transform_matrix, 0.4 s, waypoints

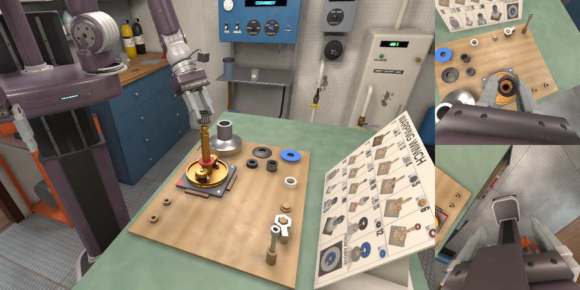R 343 -69 293, 0 0 -100, 0 -100 0, 94. L 327 391 251, 57 9 -82, 16 -99 0, 37. Base. Camera 910 112 548, -74 41 -53, 50 87 -3
right matrix: 1.000 0.000 -0.001 0.343 0.000 -1.000 -0.001 -0.069 -0.001 0.001 -1.000 0.293; gripper: 0.094
left matrix: 0.809 0.158 0.567 0.327 0.130 -0.987 0.090 0.391 0.574 0.001 -0.819 0.251; gripper: 0.037
base: 0.000 0.000 0.000

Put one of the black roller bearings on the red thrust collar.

right matrix: 1.000 0.000 -0.001 0.343 0.000 -1.000 -0.001 -0.068 -0.001 0.001 -1.000 0.292
left matrix: 0.810 0.155 0.566 0.327 0.130 -0.988 0.085 0.391 0.572 0.004 -0.820 0.165; gripper: 0.027
